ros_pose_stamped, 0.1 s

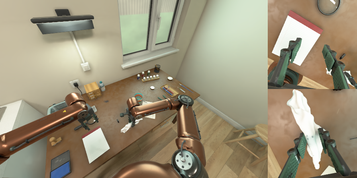R 504 -212 773, 0 7 -100, 100 1 0, 34. L 599 61 899, 0 0 -100, 33 -94 0, 60. Camera 198 -44 1532, 61 -38 -70, -53 -85 0
right_pose: {position: {x: 0.5044, y: -0.2124, z: 0.7735}, orientation: {x: -0.704, y: -0.710, z: -0.024, w: 0.022}}
right_gripper: {position: 0.0337}
left_pose: {position: {x: 0.5995, y: 0.0606, z: 0.8993}, orientation: {x: 0.986, y: 0.169, z: 0.001, w: 0.001}}
left_gripper: {position: 0.0596}

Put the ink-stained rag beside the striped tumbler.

right_pose: {position: {x: 0.5040, y: -0.2127, z: 0.7731}, orientation: {x: -0.704, y: -0.710, z: -0.024, w: 0.023}}
right_gripper: {position: 0.0278}
left_pose: {position: {x: 0.5994, y: 0.0602, z: 0.8993}, orientation: {x: 0.986, y: 0.169, z: 0.001, w: 0.001}}
